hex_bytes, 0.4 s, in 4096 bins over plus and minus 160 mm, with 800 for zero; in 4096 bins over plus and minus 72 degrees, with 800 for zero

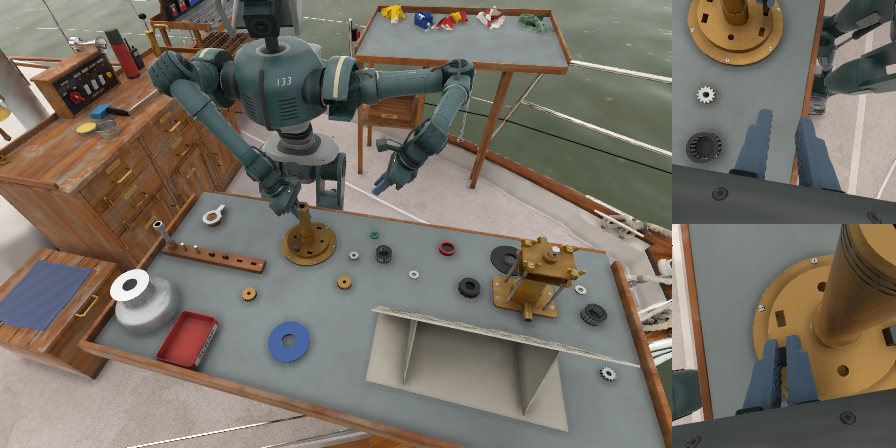R -133 772 716, 53 83 -15, -26 -1 -97, 7. L 83 652 711, -53 83 15, 27 0 96, 22. Base. Camera 1724, -4 75 66, 100 5 0

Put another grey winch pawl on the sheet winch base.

7F27F481D7FD8077FBFFA800800800800800800CD4800800800
